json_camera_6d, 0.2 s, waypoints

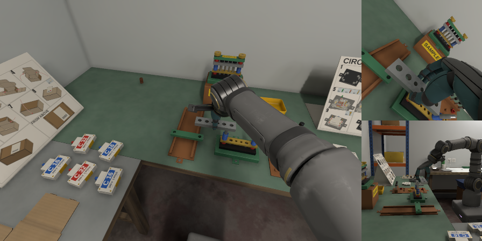R 113 6 569, 0 72 69, 24 -67 70, 27, tips 12 18 104, 18 57 105, 3 58 105. Base. Camera 1345, 0 -73 -69
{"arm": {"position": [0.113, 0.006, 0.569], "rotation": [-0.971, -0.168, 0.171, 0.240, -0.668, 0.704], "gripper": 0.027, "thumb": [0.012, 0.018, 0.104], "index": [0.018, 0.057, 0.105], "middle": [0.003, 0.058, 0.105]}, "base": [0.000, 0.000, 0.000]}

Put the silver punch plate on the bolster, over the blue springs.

{"arm": {"position": [0.177, -0.009, 0.557], "rotation": [-0.971, -0.166, 0.173, 0.240, -0.669, 0.704], "gripper": 0.012, "thumb": [0.014, 0.038, 0.099], "index": [0.018, 0.045, 0.101], "middle": [0.003, 0.051, 0.102]}, "base": [0.000, 0.000, 0.000]}
